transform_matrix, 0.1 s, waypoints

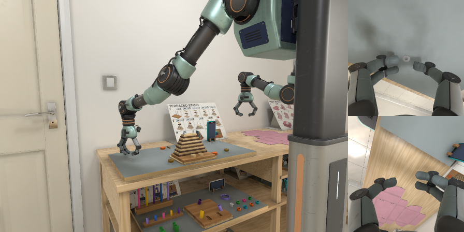R 422 -229 192, 0 0 -100, 87 50 0, 35, tips 0 -26 130, 12 26 131, -12 25 131. L 492 477 39, 0 0 -100, -87 -49 0, 26, tips 0 22 129, 12 -21 130, -12 -21 130. Base. Camera -475 738 326, 88 -46 -10, -47 -88 -2
right matrix: -0.496 0.868 -0.001 0.422 0.868 0.496 -0.001 -0.229 -0.001 -0.001 -1.000 0.192; gripper: 0.035; thumb: 0.000 -0.026 0.130; index: 0.012 0.026 0.131; middle: -0.012 0.025 0.131
left matrix: 0.490 -0.872 -0.001 0.492 -0.872 -0.490 -0.003 0.477 0.002 0.002 -1.000 0.039; gripper: 0.026; thumb: 0.000 0.022 0.129; index: 0.012 -0.021 0.130; middle: -0.012 -0.021 0.130
base: 0.000 0.000 0.000

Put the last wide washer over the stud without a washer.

right matrix: -0.490 0.872 -0.002 0.422 0.872 0.490 -0.001 -0.229 0.000 -0.002 -1.000 0.191; index: 0.012 0.025 0.131
left matrix: 0.490 -0.872 -0.002 0.491 -0.872 -0.490 -0.002 0.476 0.001 0.002 -1.000 0.039
